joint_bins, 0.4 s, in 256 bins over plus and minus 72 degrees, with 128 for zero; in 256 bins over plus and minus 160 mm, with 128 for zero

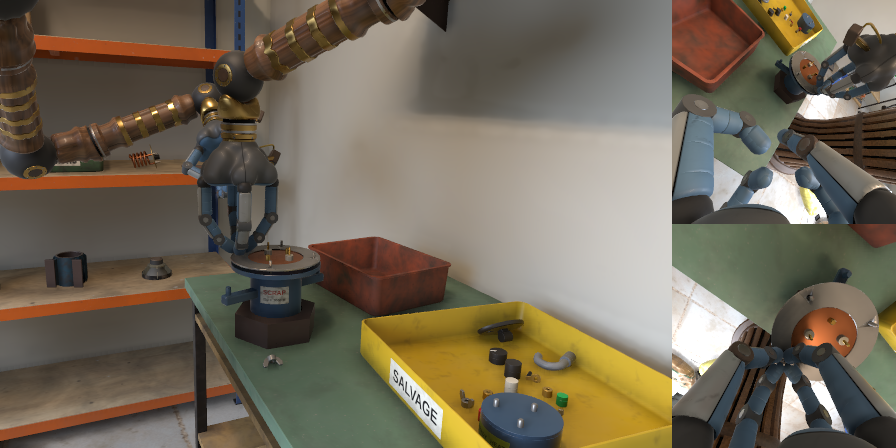R joints 12 98 -115 128 80 -66 -137, 399 56 158, 0 0 -100, -28 -96 0, 10, tips 0 -15 177, 13 -1 175, -1 14 176, -13 0 175. L joints 87 47 -81 113 101 -99 111, 499 291 219, -11 -76 -65, -10 -64 76, 14, tips 0 0 178, 34 0 132, 0 -34 132, -34 0 132. Torso joints 396. Base. Camera 16 -762 401, 57 79 -22, 82 -58 4

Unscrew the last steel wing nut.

129 129 130 129 130 126 135 21 128 125 129 133 127 129 127 132 129 124 128 129 128 128 128 128 128 128 128 18 128 128 128 128 128 128 128 128 128 128 128 128 128 128 128 128
